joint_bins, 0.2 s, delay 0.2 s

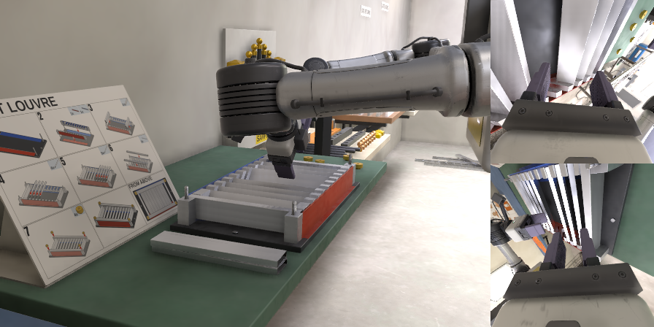R joints 88 77 -97 101 131 -62 17, 474 -367 149, 8 70 -71, -8 -71 -70, 27. L joints 83 12 -97 99 90 -43 77, 446 -146 103, -6 -64 -77, -8 -77 64, 66. Torso joints 271. Base. Camera 199 1008 365, 29 -93 -23, -95 -30 2

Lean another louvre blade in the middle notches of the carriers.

136 113 118 138 120 146 149 72 136 145 122 139 131 113 123 178 128 128 128 128
